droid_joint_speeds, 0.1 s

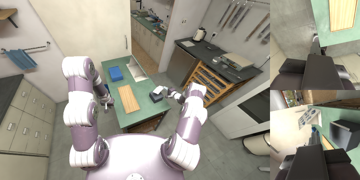R joints 29 75 8 79 -61 -63 105, 629 -302 1053, 85 42 -31, -27 -15 -95, 0. L joints 3 41 -3 131 11 4 -16, 398 206 1086, 11 -1 -99, -3 -100 0, 0. Torso joints 925. Base. Head 0 52. Camera 19 -1 1794, 62 0 -79, 0 -100 0

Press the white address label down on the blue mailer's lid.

[0.01, -0.01, 0.01, 0.01, 0.00, -0.01, -0.01, 1.00, 0.00, 0.00, 0.00, 0.00, 0.00, 0.00, 0.00, 1.00, 0.000, 0.000, 0.000, 0.00, 0.00, 0.00]
